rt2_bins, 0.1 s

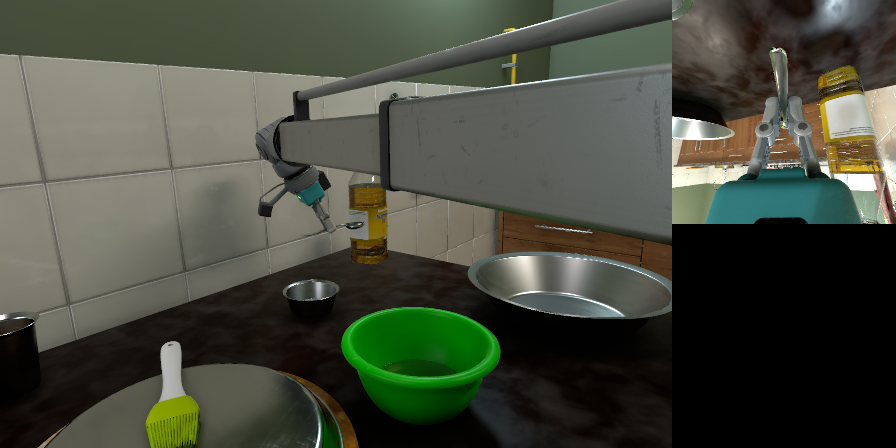R 404 -1035 884, -43 -16 -89, 35 -94 0, 5. Camera 393 -200 1076, -1 -98 -22, -100 2 -5

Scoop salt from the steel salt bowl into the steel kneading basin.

0 131 129 126 131 125 123 255
